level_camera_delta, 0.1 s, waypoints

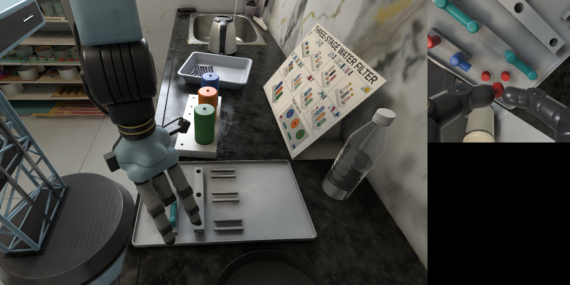R -112 431 288, 3 100 -4, 64 -5 -77, 8, tips 0 -17 158, 30 102 173, 0 14 160, -30 103 172. Base. Camera 516, 2 69 72, 100 -3 0

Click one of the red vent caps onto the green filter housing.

R524476558501461501492t500503499i500498501m500495498r500499501 B500500500
